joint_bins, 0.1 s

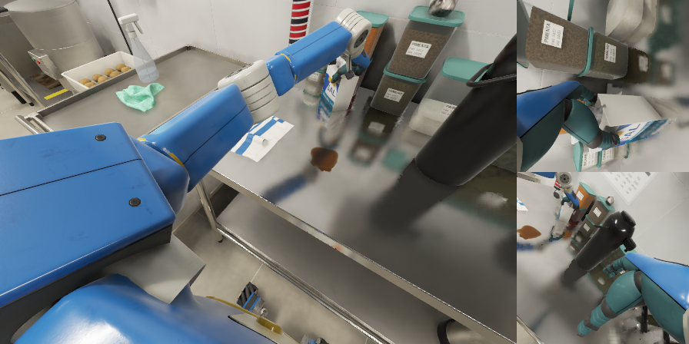R joints 85 102 -46 129 -79 78 -136, 439 -252 1157, 1 0 -100, 99 17 1, 96, tips 15 -12 123, 21 106 124, 4 106 125. L joints 78 27 -41 35 47 -55 -24, 855 209 967, 28 41 -87, -83 56 0, 63, tips 14 -12 125, 21 -91 128, 4 -88 125. Torso joints 542. Base. Head 35 51. Camera 116 42 1327, 52 36 -78, 57 -82 0

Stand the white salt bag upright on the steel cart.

128 128 128 128 128 128 128 255 128 128 128 128 128 128 128 128 128 128 128 128 128 128 128 128 127 128 129 129 128 128 128 128 128 128 128 128 128 128 128 128
